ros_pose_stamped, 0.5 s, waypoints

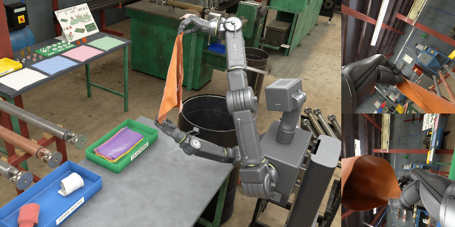R 590 35 1152, 34 62 71, 88 -47 -1, 40, tips 13 13 104, 18 66 105, 3 66 105, -11 66 102, -23 67 92. L 536 14 1572, 69 38 -62, -67 0 -75, 0, tips 13 -36 105, 18 -45 106, 4 -40 106, -11 -38 102, -23 -40 91. Base. Camera -75 1180 2010, 40 -75 -53, -86 -51 6
right_pose: {position: {x: 0.5904, y: 0.0355, z: 1.1521}, orientation: {x: -0.331, y: -0.194, z: -0.791, w: 0.476}}
right_gripper: {position: 0.0401}
right_thumb: {thumb_x: 0.0128, thumb_y: 0.0132, thumb_z: 0.1043}
right_index: {index_x: 0.0180, index_y: 0.0658, index_z: 0.1053}
right_middle: {middle_x: 0.0032, middle_y: 0.0659, middle_z: 0.1051}
right_ring: {ring_x: -0.0106, ring_y: 0.0658, ring_z: 0.1023}
right_little: {little_x: -0.0234, little_y: 0.0675, little_z: 0.0917}
left_pose: {position: {x: 0.5359, y: 0.0141, z: 1.5721}, orientation: {x: -0.690, y: 0.578, z: -0.160, w: 0.406}}
left_gripper: {position: 0.0000}
left_thumb: {thumb_x: 0.0133, thumb_y: -0.0356, thumb_z: 0.1052}
left_index: {index_x: 0.0181, index_y: -0.0454, index_z: 0.1061}
left_middle: {middle_x: 0.0037, middle_y: -0.0401, middle_z: 0.1059}
left_ring: {ring_x: -0.0109, ring_y: -0.0382, ring_z: 0.1020}
left_little: {little_x: -0.0235, little_y: -0.0397, little_z: 0.0913}
base: {forward: 0.0000, left: 0.0000, turn_left: 0.000}

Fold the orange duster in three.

right_pose: {position: {x: 0.5904, y: 0.0354, z: 1.1520}, orientation: {x: -0.331, y: -0.194, z: -0.791, w: 0.476}}
right_gripper: {position: 0.0304}
right_thumb: {thumb_x: 0.0128, thumb_y: 0.0182, thumb_z: 0.1043}
right_index: {index_x: 0.0180, index_y: 0.0608, index_z: 0.1053}
right_middle: {middle_x: 0.0032, middle_y: 0.0609, middle_z: 0.1051}
right_ring: {ring_x: -0.0106, ring_y: 0.0608, ring_z: 0.1023}
right_little: {little_x: -0.0234, little_y: 0.0625, little_z: 0.0917}
left_thumb: {thumb_x: 0.0147, thumb_y: -0.0552, thumb_z: 0.0968}
left_index: {index_x: 0.0168, index_y: -0.0335, index_z: 0.1012}
left_middle: {middle_x: 0.0041, middle_y: -0.0334, middle_z: 0.1023}
